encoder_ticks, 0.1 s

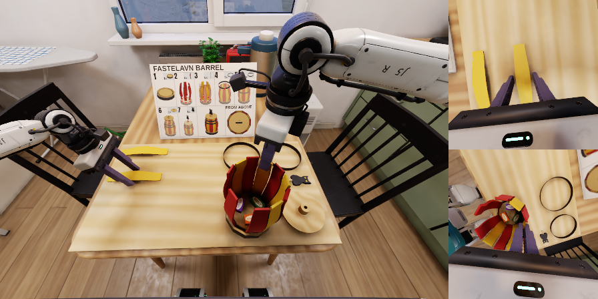R joints 95 33 -83 111 -83 97 17, 397 -103 204, 0 0 -100, 88 -48 0, 5. L joints 70 63 -85 86 -79 69 -71, 475 327 27, 1 -34 -94, -100 -2 0, 52. Torso joints 321. Base. Head 0 49. Camera 148 0 538, 66 0 -75, 0 -100 0
3129,2418,1101,3309,1108,3154,2247,5,2844,2770,1081,3027,1148,2836,1239,52,321,0,0,2048,2047,2602

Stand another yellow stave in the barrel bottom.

3122,2420,1097,3310,1102,3148,2245,0,2844,2769,1081,3026,1148,2836,1239,52,321,0,0,2048,2045,2602
